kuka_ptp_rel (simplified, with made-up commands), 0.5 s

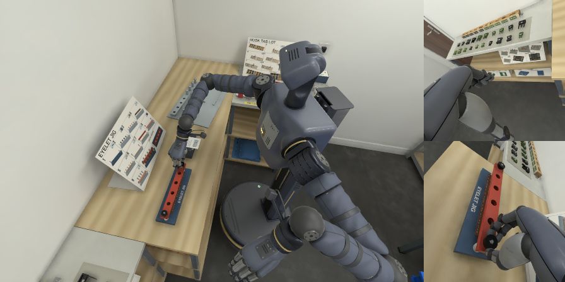R joints 69 45 -85 109 66 -48 11, 499 -82 81, 0 1 -100, 56 83 0, 17, tips 13 32 124, 24 66 125, 5 62 125, -10 41 58, -21 40 52. L joints 126 111 -89 136 -98 94 -144, 328 441 316, 0 0 -100, -97 -26 0, 96, tips 15 12 123, 21 -106 124, 4 -106 125, -13 -107 122, -28 -104 102. Torso joints 698. Base. Camera 475 560 990, -13 -64 -76, -98 17 2

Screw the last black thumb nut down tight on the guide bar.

R: PTP_REL {A1 -1.79, A2 -0.81, A3 0.76, A4 4.57, A5 -15.65, A6 -7.06, A7 24.64}
R: GRIP(1.8)
R: SET_thumb({thumb_x 1.4, thumb_y -0.2, thumb_z -0.5})
R: SET_ring({ring_x -0.9, ring_y 0.6, ring_z -1.4})
R: SET_little({little_x -0.8, little_y 2.0, little_z -1.2})
L: PTP_REL {A1 0.04, A2 -0.26, A3 0.10, A4 -0.07, A5 0.09, A6 0.16, A7 0.16}
SET_torso({t1 -1.0})
